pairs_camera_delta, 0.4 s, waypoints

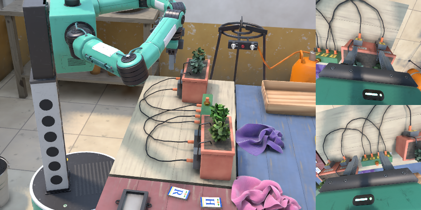R 65 -184 1863, -1 87 50, 16 -49 86, 60. L 89 -288 2159, -1 87 49, 16 -48 86, 60. Base. Camera 1066, 1 -87 -50

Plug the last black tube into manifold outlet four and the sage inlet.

done
